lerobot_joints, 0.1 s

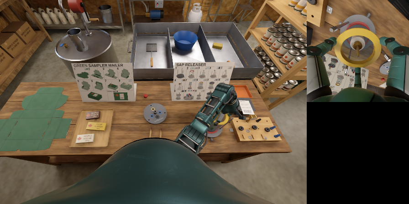R joints 39 35 75 -29 -82 -135, 455 -375 179, 0 0 -100, -3 100 0, 113, tips 0 -65 153, 57 33 153, -54 31 152. Torso joints 779. Base. Head 1 57. Camera 100 2 860, 54 1 -84, 3 -100 0
{"j1.pos": 39.2, "j2.pos": 34.7, "j3.pos": 75.4, "j4.pos": -29.5, "j5.pos": -82.4, "j6.pos": -134.5, "grip.pos": 76, "thumb_x.pos": 0.0, "thumb_y.pos": -65.3, "thumb_z.pos": 152.9, "index_x.pos": 57.3, "index_y.pos": 33.1, "index_z.pos": 152.6, "middle_x.pos": -54.0, "middle_y.pos": 31.2, "middle_z.pos": 152.5, "t1.pos": 778.9, "forward.pos": 0.0, "left.pos": 0.0, "turn_left.pos": 0.0, "pan.pos": 1.5, "tilt.pos": 57.3}

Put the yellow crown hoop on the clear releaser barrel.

{"j1.pos": 39.2, "j2.pos": 34.5, "j3.pos": 74.6, "j4.pos": -29.5, "j5.pos": -81.5, "j6.pos": -134.0, "grip.pos": 66, "thumb_x.pos": 0.0, "thumb_y.pos": -48.8, "thumb_z.pos": 152.9, "index_x.pos": 30.3, "index_y.pos": 22.1, "index_z.pos": 151.7, "middle_x.pos": -27.0, "middle_y.pos": 21.2, "middle_z.pos": 150.5, "t1.pos": 778.9, "forward.pos": 0.0, "left.pos": 0.0, "turn_left.pos": 0.0, "pan.pos": 1.5, "tilt.pos": 57.3}
